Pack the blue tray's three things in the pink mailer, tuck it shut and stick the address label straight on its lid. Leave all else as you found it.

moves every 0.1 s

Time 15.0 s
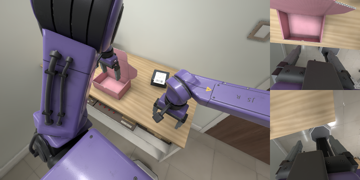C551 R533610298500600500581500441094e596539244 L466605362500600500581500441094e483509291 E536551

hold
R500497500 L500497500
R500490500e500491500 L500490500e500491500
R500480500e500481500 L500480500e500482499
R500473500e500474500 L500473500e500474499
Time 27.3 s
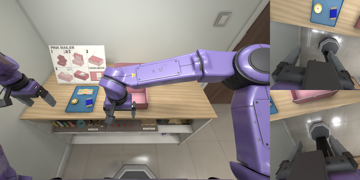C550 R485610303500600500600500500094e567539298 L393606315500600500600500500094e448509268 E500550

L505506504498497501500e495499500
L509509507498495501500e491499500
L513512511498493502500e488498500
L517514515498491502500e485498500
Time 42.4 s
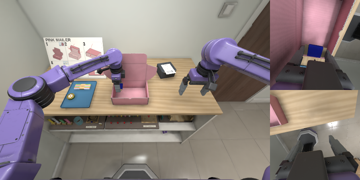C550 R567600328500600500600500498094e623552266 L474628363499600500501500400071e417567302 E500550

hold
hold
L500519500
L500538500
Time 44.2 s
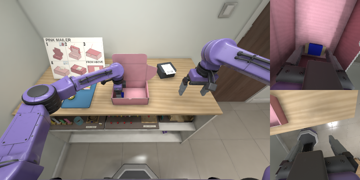C550 R567601328500600500600500498094e623552265 L474646363499600500501500400082e418576302 E500550

L495434498500500500487
L480447495
L463464493
L446481490e458491482
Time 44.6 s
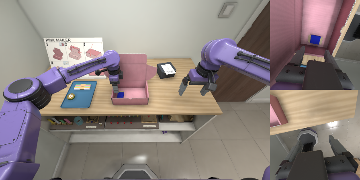C550 R567601328500600500600500498094e623552266 L469628362499600501501501400069e412567300 E500550

L436492489e453497477
L431498492e455504476
L430500497
L431502507
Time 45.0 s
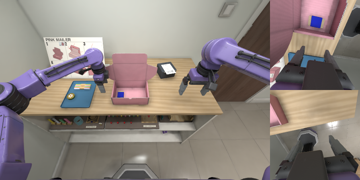C550 R567600328500600500600500498094e623552266 L449626359500600501501501400069e398567293 E500550

L433503516
L434504525e492506495
L436504532e501510502
R500500500 L437505536
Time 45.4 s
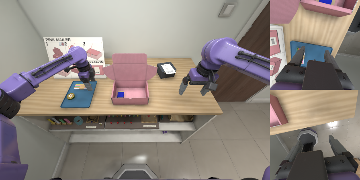C550 R567600328500600500600500498094e623552266 L428627366500600500501500400069e393568289 E500550

L438505537
L439505537
L442504535
L457503526
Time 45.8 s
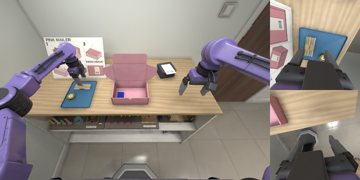C550 R567600328500600500600500498094e623552266 L408629378500600499501499400069e401571294 E500550

L475502515
hold
hold
hold
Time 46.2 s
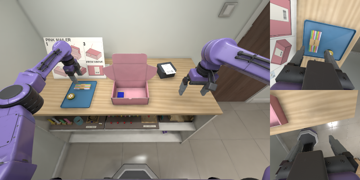C550 R567600328500600500600500498094e623552266 L402629381500600500501500400069e406572297 E500550

hold
L500517500
L501533500
L501545500
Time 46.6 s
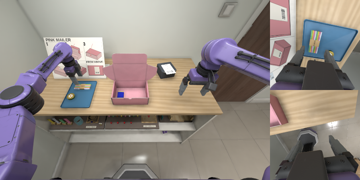C550 R567600328500600500600500498094e623552266 L402633381499600500501500400069e406573298 E500550

L500545501500500500500
L500542500
L500537500
L500526500
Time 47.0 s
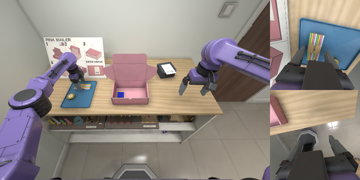C550 R567600328500600500600500498094e623552266 L402647381499600500501500400069e410579299 E500550

hold
hold
L500501500500500500460
L500500500500500500460
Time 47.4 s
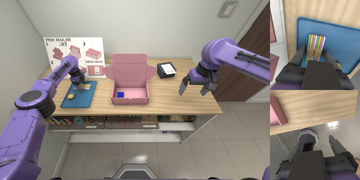C550 R567600328500600500600500498094e623552266 L402651381499600500501500400058e412581299 E500550

L500500500500500500460
L500500500500500500490
L500500500500500500490
L500500500500500500490
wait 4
L500477500e489492496
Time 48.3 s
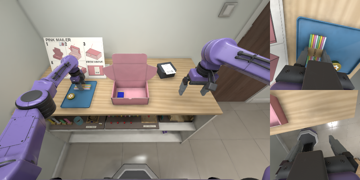C550 R567600328500600500600500498094e623552266 L402651381499600500501500400046e412581299 E500550

L501456499
L504441495500498500500
L507443487500494500500
L514458474500488500500
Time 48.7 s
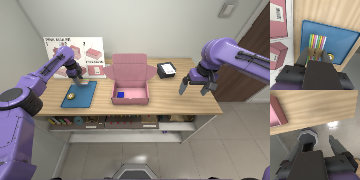C550 R567600328500600500600500498094e623552266 L403634380499600501504501400046e404574296 E500550

L521473462500482500500
L526485453499478499500e454487466
L529490449499475499500e461489467
L532492450498475499500e470493472
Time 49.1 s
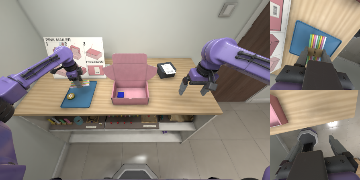C550 R567600328500600500600500498094e623552266 L411628366499600501527502404046e390569286 E500550

L535493455499474499500
L539495464499475499500
L543497474499474499500
L549499485499475499500
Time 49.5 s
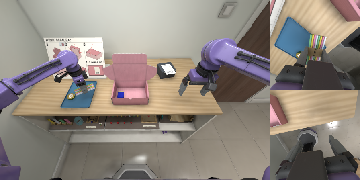C550 R567601328500600500600500498094e623552266 L423627355499600501553501415046e384567281 E500550

L554500495499475499500
L557501503499475500500e526492523
L559501507500475500500e532493527
L559502508500475500500e535494527
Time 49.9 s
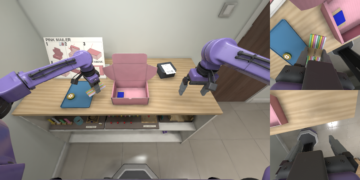C550 R567600328500600500600500498094e623552266 L441626356499600500574500433046e391563287 E500550

L559502509500475500500e538493526
L559502509500475499500e540494525
L559502510501475499500e542497524
L559501510501475500500
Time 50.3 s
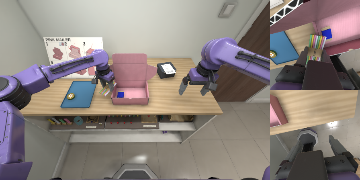C550 R567600328500600500600500498094e623552266 L460627359499600499590500455046e404561295 E500550

L559502509501475500500
L559502509501475500500
L559502509501475500500e552499515
L560502510501475499500e555502513
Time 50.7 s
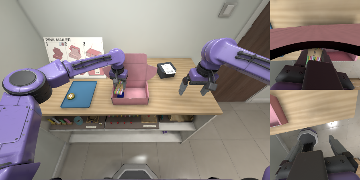C550 R567600328500600500600500498094e623552266 L479628362499600499598501482046e420560302 E500550

L557502509501476499500e554504510
L541501506501483499500e539503506
L523500503
hold
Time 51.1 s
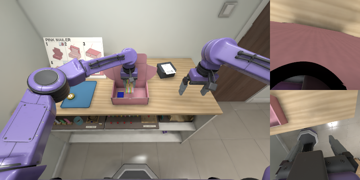C550 R567600328500600500600500498094e623552266 L491628364499600500600501500046e433561304 E500550

L501500500500499500500
hold
hold
hold
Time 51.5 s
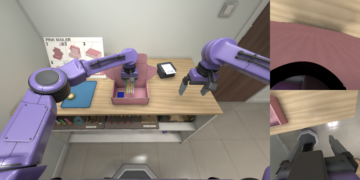C550 R567600328500600500600500498094e623552266 L492628364499600500600501501046e434561304 E500550

L500517504
L500535506500500499500
L500549508
L500552507e510530503
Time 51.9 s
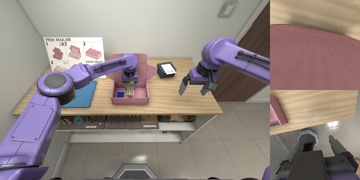C550 R567600328500600500600500498094e623552266 L492638366500600499600500501046e437565305 E500550

L500545505e508526501
L500536502e505523500
L500523500
L500512500501501500511
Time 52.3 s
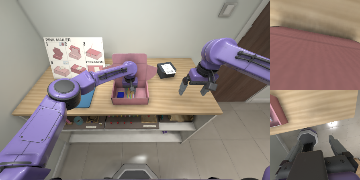C550 R567600328500600500600500498094e623552266 L492650366500600500600500501046e439573305 E500550

hold
hold
L500500499500500500500
hold
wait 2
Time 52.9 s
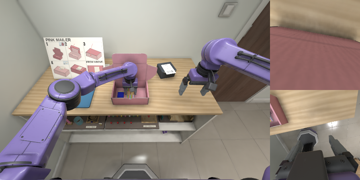C550 R567600328500600500600500498094e623552266 L492650366500600500600500500057e439574305 E500550

L500477500
L500455500
L498436500
L493434498500501500514e487467498
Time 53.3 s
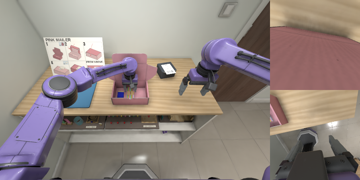C550 R567600328500600500600500498094e623552266 L492640366500600500600500500057e437567305 E500550

L478447496500507500500e473474496
L461465493499514500500e459483494
L444482490499520500500e445489490
L433493488499523500500e438496486
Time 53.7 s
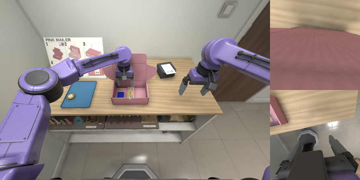C550 R567600328500600500600500498094e623552266 L482626365500600500599500489071e426560303 E500550

L428498487499524500500e436501481
L426500486499525500500e438505478
L426500486499525500500e442507475
L426500486500525501500e445506471
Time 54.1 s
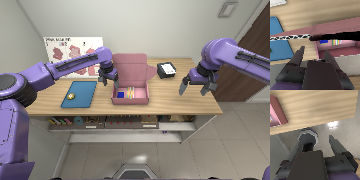C550 R567600328500600500600500498094e623552266 L460625361501600500593500463071e406561296 E500550

L426501486500525501500e449508469
L426501486500525501500e453509467
L426501487499525501500e459510468
L426501488499525500500e463509467
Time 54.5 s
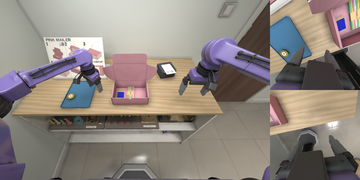C550 R567600328500600500600500498094e623552266 L437625356500600501579500439071e390563286 E500550

L426502493499525500500e469509469
L426504497499525500500e475510473
L427506502500524501500e482512481
L427507507500524501500
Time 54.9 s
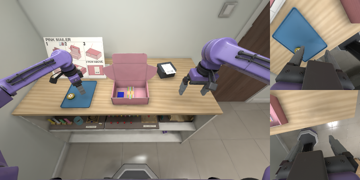C550 R567600328500600500600500498094e623552266 L413626355501600500560499420071e382566277 E500550

L427508510500524501500
L431507511500524501500
L449506508500517501500
hold
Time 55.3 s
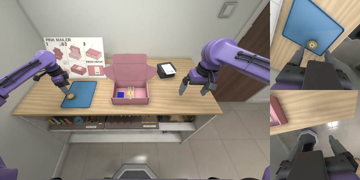C550 R567600328500600500600500498094e623552266 L392629358500600499538499407071e380569275 E500550

hold
hold
L500499500
L500500500500500500500
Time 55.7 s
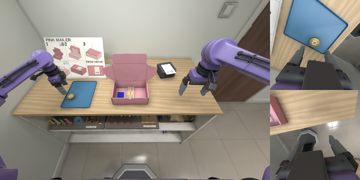C550 R567600328500600500600500498094e623552266 L389629358500600500535500406071e380569275 E500550

hold
L500500500
L500509500
L501525501
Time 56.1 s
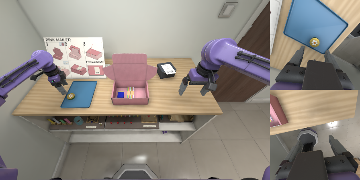C550 R567600328500600500600500498094e623552266 L389629359500600500535500406071e380569275 E500550

L501539501
L500545501e503517502
L500543500
L500540500
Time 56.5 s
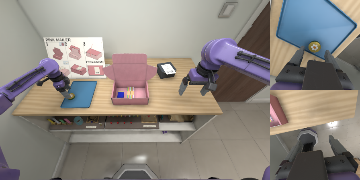C550 R567600328500600500600500498094e623552266 L389642359500600499535499406071e381574277 E500550

L501531500
L500519500
hold
hold
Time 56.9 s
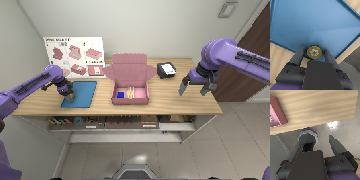C550 R567601328500600500600500498094e623552266 L389650359500600499535499406071e382576277 E500550

L500501499500500500460
L500501499500500500460
L500501500500500500460
L500500500500500500490
L500500500500500500490
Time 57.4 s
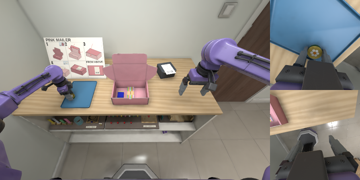C550 R567600328500600500600500498094e623552266 L389650359500600500535500406049e382576277 E500550

L500500500500500500490
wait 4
L500478500
L501457500
L507443500500501500500e495482495
